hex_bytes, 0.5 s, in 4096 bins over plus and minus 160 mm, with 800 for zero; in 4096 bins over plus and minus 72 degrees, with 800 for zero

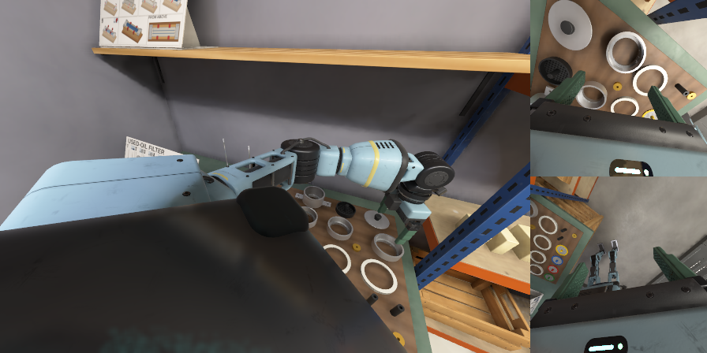R 458 115 -151, 1 100 0, 44 -1 -90, 110. L 391 457 343, 0 100 0, -7 0 -100, 106. Base. Head 64 38. Camera 598, 0 62 79, 100 0 0

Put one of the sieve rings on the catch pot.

80080080080080080000094B8789EA8008008000A0800800800800800
